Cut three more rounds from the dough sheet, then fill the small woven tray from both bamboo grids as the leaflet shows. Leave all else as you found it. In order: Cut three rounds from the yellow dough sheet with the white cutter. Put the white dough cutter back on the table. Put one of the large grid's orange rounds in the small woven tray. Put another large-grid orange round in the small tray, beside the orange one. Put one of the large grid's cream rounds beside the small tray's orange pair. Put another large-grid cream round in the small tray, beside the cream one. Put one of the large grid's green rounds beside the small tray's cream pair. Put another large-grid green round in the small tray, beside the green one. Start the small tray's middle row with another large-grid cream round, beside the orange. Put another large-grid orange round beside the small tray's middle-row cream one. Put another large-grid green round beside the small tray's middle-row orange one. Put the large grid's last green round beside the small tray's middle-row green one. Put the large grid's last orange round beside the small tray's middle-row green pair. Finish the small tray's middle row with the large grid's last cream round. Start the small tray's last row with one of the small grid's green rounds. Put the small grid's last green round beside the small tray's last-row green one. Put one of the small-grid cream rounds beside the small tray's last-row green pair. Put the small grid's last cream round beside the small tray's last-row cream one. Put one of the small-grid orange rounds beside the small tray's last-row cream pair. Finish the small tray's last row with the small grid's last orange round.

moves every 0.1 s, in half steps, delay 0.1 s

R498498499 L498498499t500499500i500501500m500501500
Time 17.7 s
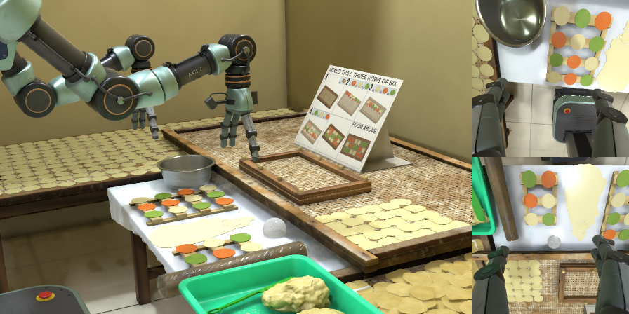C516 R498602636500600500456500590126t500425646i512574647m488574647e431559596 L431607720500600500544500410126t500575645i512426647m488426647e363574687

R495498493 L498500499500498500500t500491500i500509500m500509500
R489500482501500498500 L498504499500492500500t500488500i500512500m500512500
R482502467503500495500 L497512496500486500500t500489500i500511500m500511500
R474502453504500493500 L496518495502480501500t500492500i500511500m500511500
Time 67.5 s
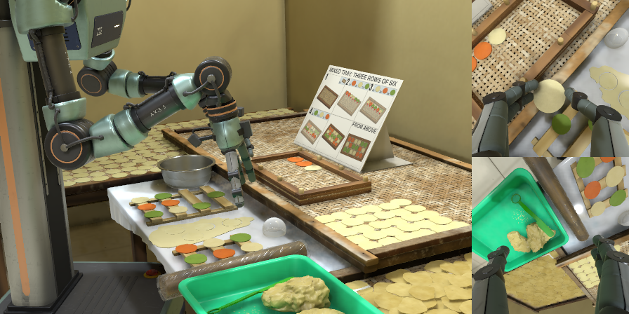C516 R499606573520598498511500599126t500425646i512574647m488574647e415581579 L505629713548587487456511411044t500531645i512474646m488466647e400573740

L611494510501486498500
L608500508501488498500
L608502508500488500500
L608506508500488500500
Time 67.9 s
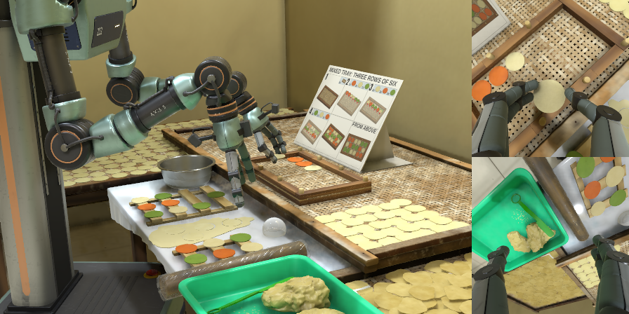C516 R499606573520598498511500599126t500425646i512574647m488574647e415581579 L529629715549587491465510407044t500531645i512474646m488466647e422578731

L608512508501490498500
L598518509501492498500
L586524507501492498500
L563530506
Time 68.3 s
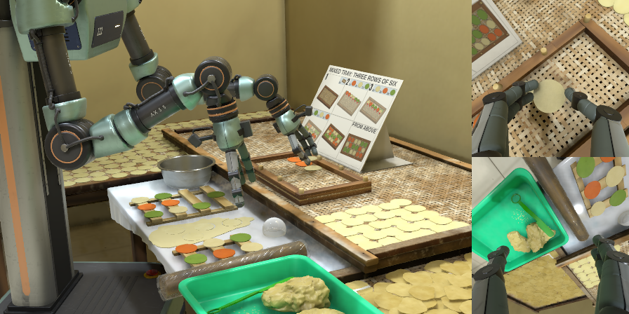C516 R499606573520598498511500599126t500425646i512574647m488574647e414581579 L551633717549587495471510405044t500531645i512474646m488466647e443576723

L542534503
L521530503501498498500
L506522501
L497512501
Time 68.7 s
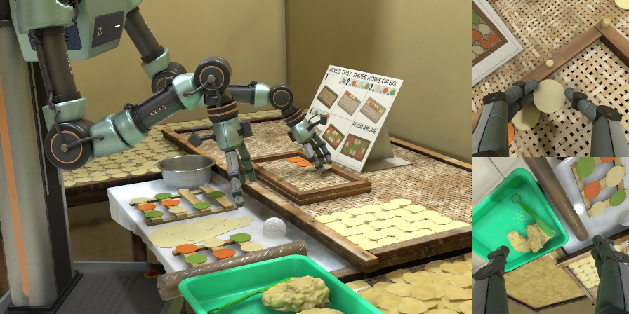C516 R499606573520598498511500599126t500425646i512574647m488574647e414581579 L557640718550587496473511404044t500531645i512474646m488466647e450574720

hold
hold
L500498500
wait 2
Lt500496499m500507499
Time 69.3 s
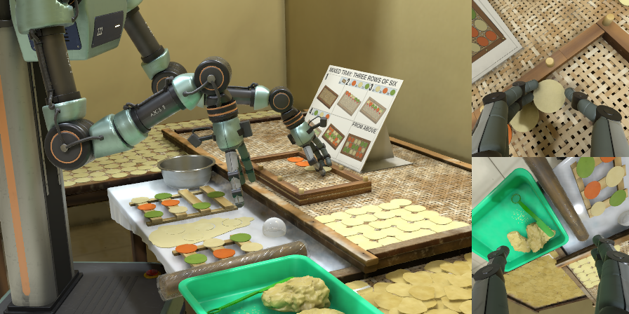C516 R499606573520598498511500599126t500425646i512574647m488574647e414581579 L557640718550586496473511404044t500531645i512474646m488466647e450574720

Lt500499500m500502500
Lt500501500i500499500m500499500
Lt500502500i500497500m500498500
Lt500503500i500496500m500497500
Lt500504500i500495500m500496500
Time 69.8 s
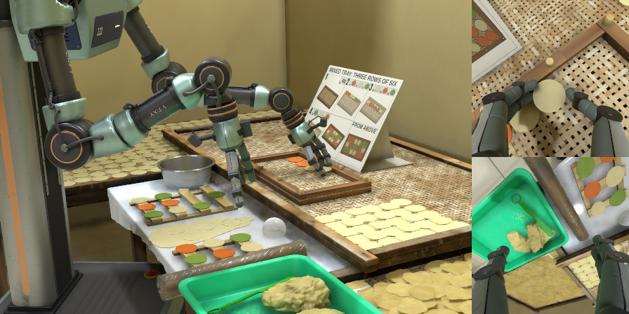C516 R499606573520598498511500599126t500425646i512574647m488574647e414581579 L557640718550586496473511404048t500533645i512471646m488464647e450574720

Lt500507500i500490500m500494500
Lm500497500
Lm500499500
hold
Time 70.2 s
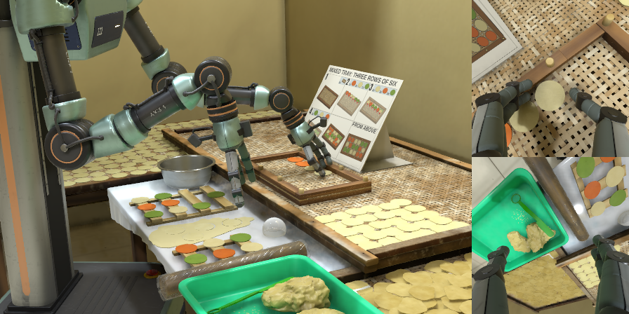C516 R499606573520598498511500599126t500425646i512574647m488574647e414581579 L557640718550586496473511404061t500540645i512463646m488460647e450574720

L497494501i500498501
L491488500
L479482500
L459478500500504500500
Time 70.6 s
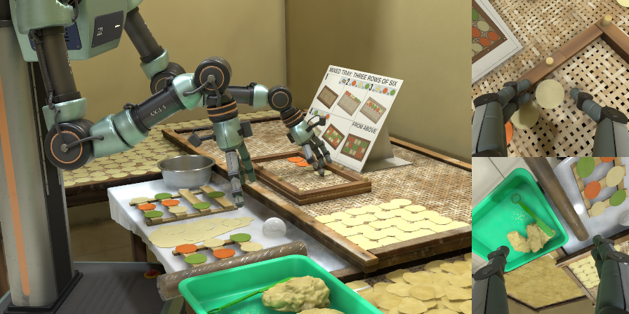C516 R499606573520598498511500599126t500425646i512574647m488574647e414581579 L555638718550586496473511404062t500540645i512461647m488460647e447575721

L436476499498510499500
L418476500499514497500
L403476501498518495500
L400478499498524495500
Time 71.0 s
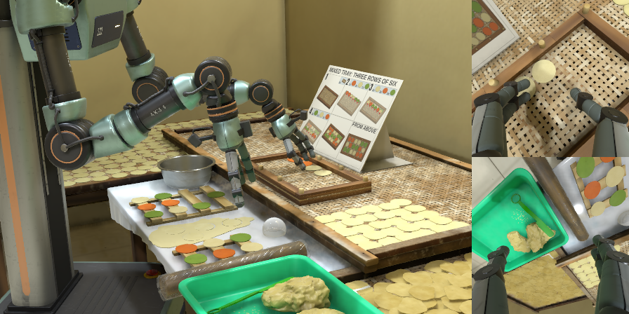C516 R499606573520598498511500599126t500425646i512574647m488574647e414581579 L539633717551585491464511407062t500540645i512461647m488460647e430578729

L393482499498528495500
L393484499497528494500
L397488500495528493500
L397494500495530493500
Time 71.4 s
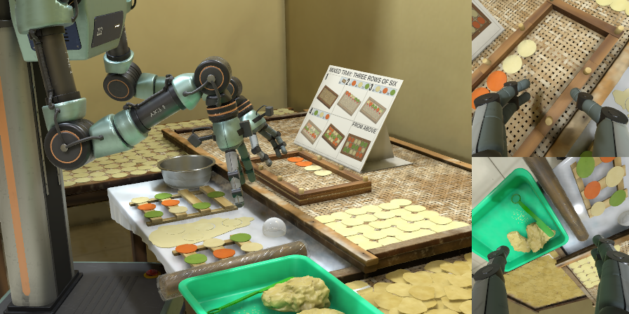C516 R499606573520598498511500599126t500425646i512574647m488574647e414581579 L516630717552583479447512416062t500540645i512461647m488460647e409572745

L394500500497530494500
L393506499497530494500
L395512499494530494500
L406526500494526494500
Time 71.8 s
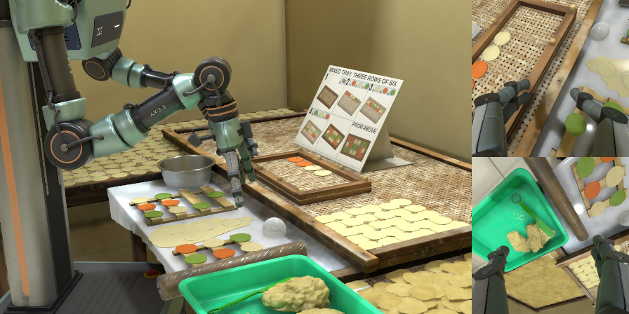C516 R499606573520598498511500599126t500425646i512574647m488574647e415581579 L494631716550579465430513430062t500540645i512461647m488460647e394557759

L412542501496524495500
L434556500497520496500
L456566501497516498500
L479562500498510499500
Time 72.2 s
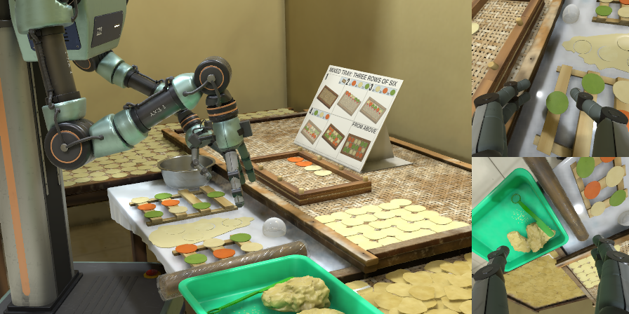C516 R499606573520598498511500599126t500425646i512574647m488574647e415581579 L480643716546577456421513440062t500540645i512461647m488460647e387556757

L491552500500506500500
L497536498500504500500
L498522499
L497510501
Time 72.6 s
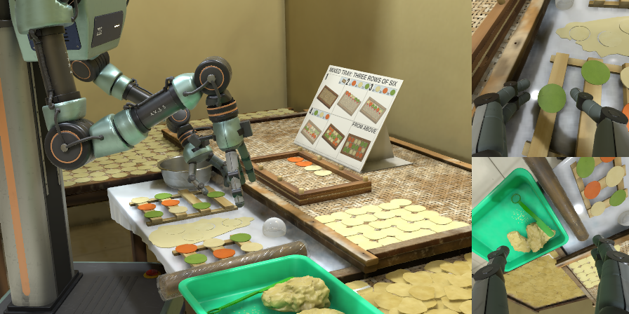C516 R499606573520598498511500599126t500425646i512574647m488574647e415581579 L478652716545577454419513443062t500540645i512461647m488460647e388561751

hold
hold
hold
L500512500t500492500i500508500m500508500
L500522500t500498500i500501500m500501500
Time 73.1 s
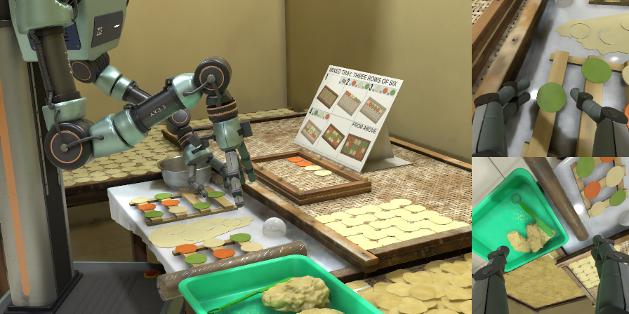C516 R499606573520598498511500599126t500425646i512574647m488574647e415581579 L478653716545577454419513443060t500539645i512462647m488461647e388562750

L498516499t500495499i500504499m500504499
L497506501t500495500i500506500m500505500
Lt500495500i500505500m500505500
Lt500496500i500505500m500505500
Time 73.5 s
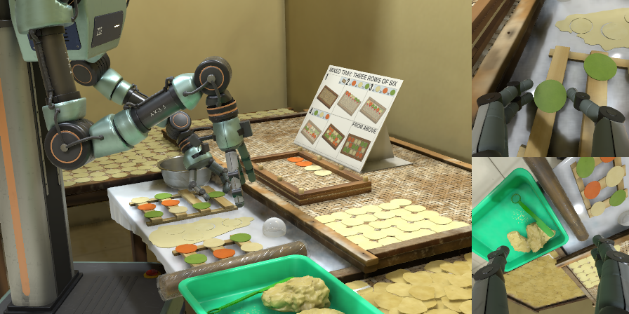C516 R499606573520598498511500599126t500425646i512574647m488574647e415581579 L478656716545577454419513443049t500533645i512468647m488466647e388564749

Lt500499500i500501500m500501500
L500496500t500496499i500502499m500504499
L500484500t500494499i500503499m500505499
L500468500
L505446498500494500500t500493499i500503500m500507499
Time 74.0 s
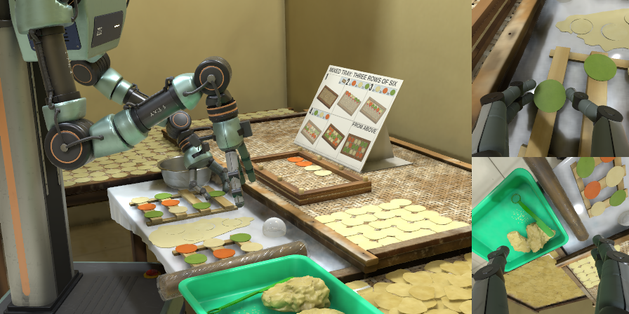C516 R499606573520598498511500599126t500425646i512574647m488574647e415581579 L478654717545577454419513443046t500532645i512471646m488466647e388562751

L515430497500488500500i500503500m500508499
L539422492501482498500
L561426489500478500500m500509499
L584442485498474499500
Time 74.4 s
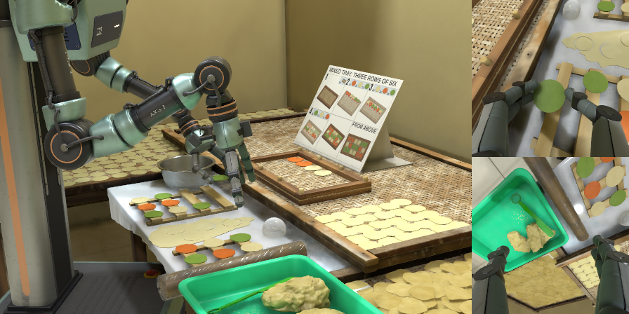C516 R499606573520598498511500599126t500425646i512574647m488574647e415581579 L484639716549577459425514435044t500531645i512474646m488466647e389557758

L598456484498468499500
L604470482500466500500
L607480482500464500500
L608488483500464500500
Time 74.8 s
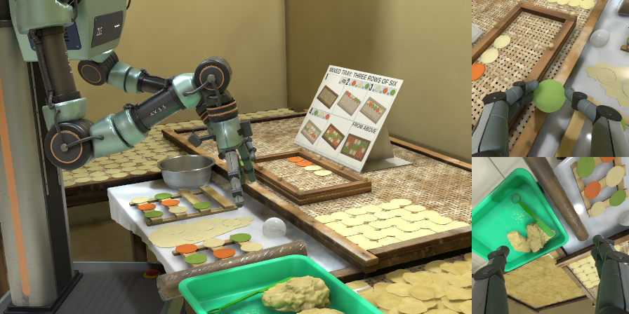C516 R499606573520598498511500599126t500425646i512574647m488574647e415581579 L506631713557577471442513420043t500531645i512474646m488466647e399570745

L608492483501464498500
L611496482501464498500
L607502482500464500500
L607506482502466501500
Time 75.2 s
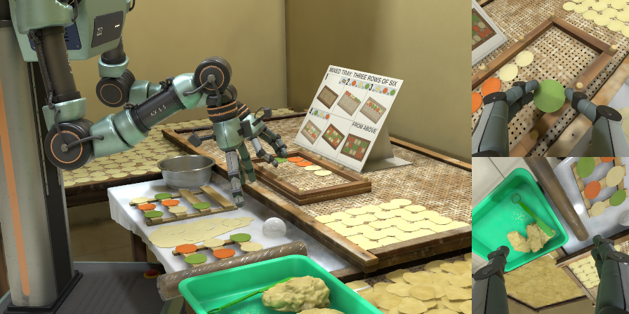C516 R499606573520598498511500599126t500425646i512574647m488574647e415581579 L530630709563576487466513407043t500531645i512474646m488466647e417580725

L607510482502470501500
L601514483500474500500
L588518485501480498500
L573522488501486498500
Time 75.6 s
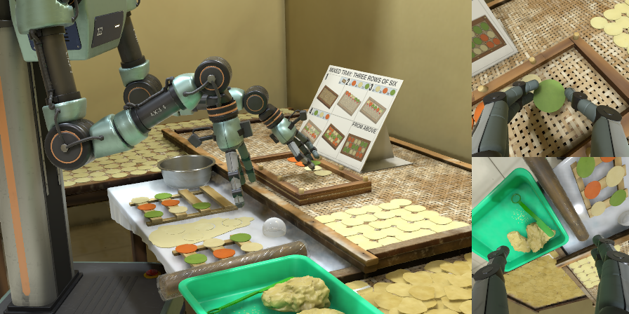C516 R499606573520598498511500599126t500425646i512574647m488574647e414581579 L553633706564577501486513402043t500531645i512474646m488466647e439579711

L552526493500490500500
L527526497
L510518499
L500510500
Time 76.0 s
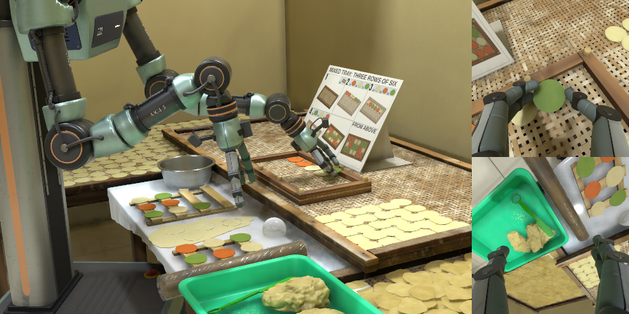C516 R499606573520598498511500599126t500425646i512574647m488574647e414581579 L562639705564577505492513401043t500531645i512474646m488466647e448576708

hold
L499500502
hold
hold
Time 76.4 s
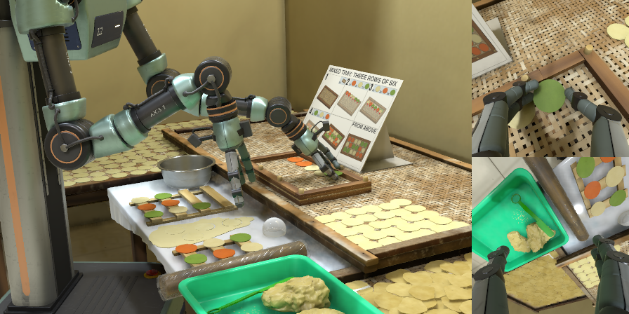C516 R499606573520598498511500599126t500425646i512574647m488574647e414581579 L563640705564577505492513401043t500531645i512474646m488466647e448576708

hold
Lt500497500m500504500
L497496501t500499500m500501500
Lt500502500i500498500m500499500
Lt500503500i500497500m500497500
Lt500504500i500495500m500496500
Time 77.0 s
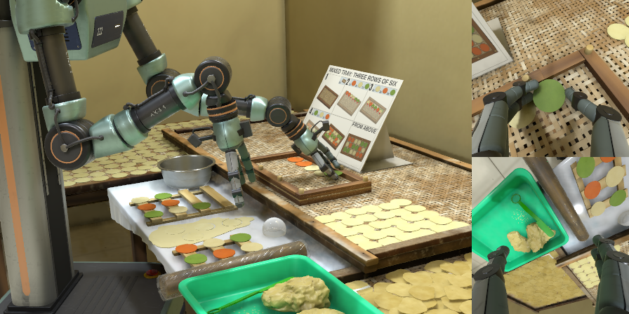C516 R499606573520598498511500599126t500425646i512574647m488574647e414581579 L563640705564577505492513401046t500532645i512474646m488465647e448576708

Lt500507500i500489501m500493500
Lm500496500
Li500492500m500499499
Lt500502500i500496500
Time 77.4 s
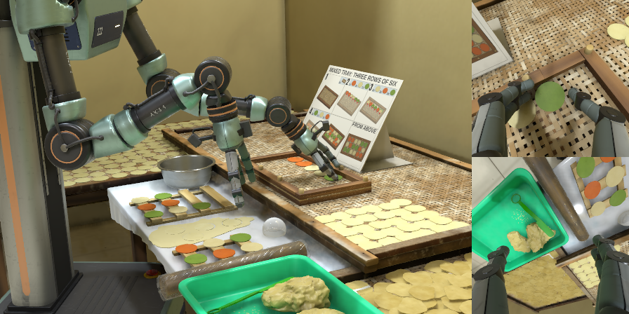C516 R499606573520598498511500599126t500425646i512574647m488574647e414581579 L563640705564577505492513401060t500539645i512464647m488459647e448576708

hold
L494494499
L485488498i500498500
L466484495500502500500i500499500
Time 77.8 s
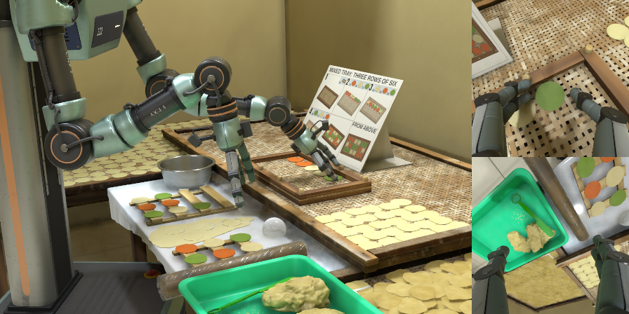C516 R499606573520598498511500599126t500425646i512574647m488574647e414581579 L561639705564577505492513401061t500540645i512461647m488461646e446577708

L448480494500504500500
L428478494501508503500
L414478491501512503500
L403480489500516504500
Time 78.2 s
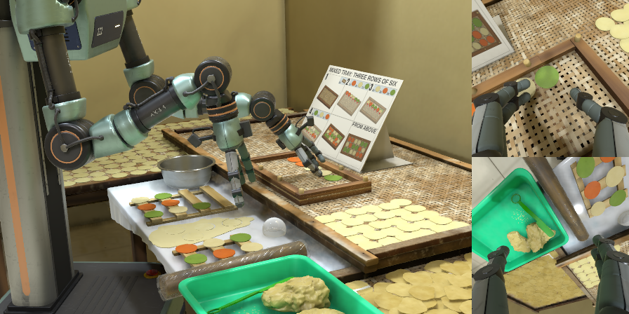C516 R499606573520598498511500599126t500425646i512574647m488574647e414581579 L547635703563578502486513402062t500540645i512461647m488461646e431581710

L398482489500518504500
L397484491500520504500
L398490489501522507500
L396492490501522507500
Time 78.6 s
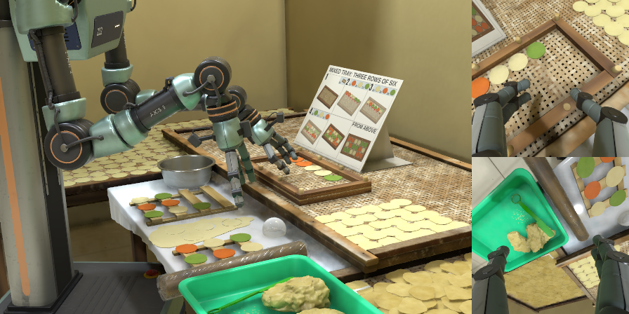C516 R499606573520598498511500599126t500425646i512574647m488574647e414581579 L524632700559580493471513405062t500540645i512461647m488461646e411581714

L398494489502522505500
L398500489501524507500
L398504489501524507500
L398508489502522505500
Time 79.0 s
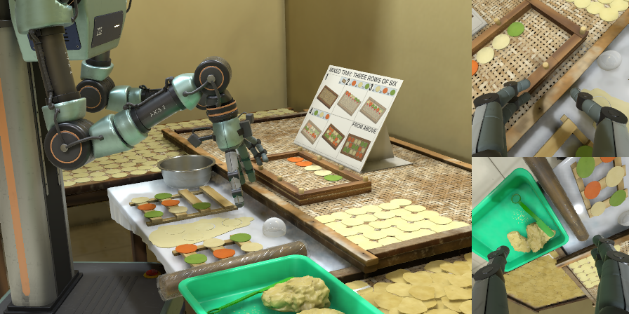C516 R499606573520598498511500599126t500425646i512574647m488574647e415581579 L502631698553583484455512412062t500540645i512461647m488461646e393577719

L398514489502522505500
L400522490502522505500
L405532490502520505500
L416544490502516505500
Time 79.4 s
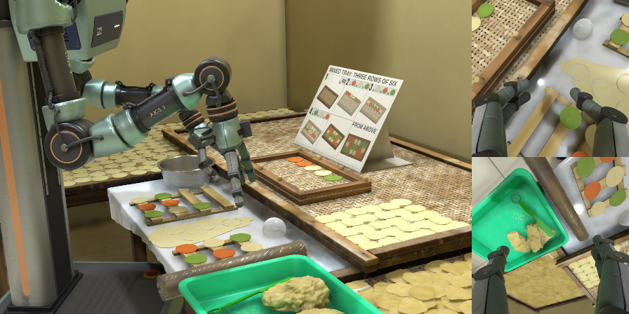C516 R499606573520598498511500599126t500425646i512574647m488574647e415581579 L481636695547585478441511420062t500540645i512461647m488461646e377570721

L431554491503512504500
L450556495501510503500
L470552497
L484542500500504500500
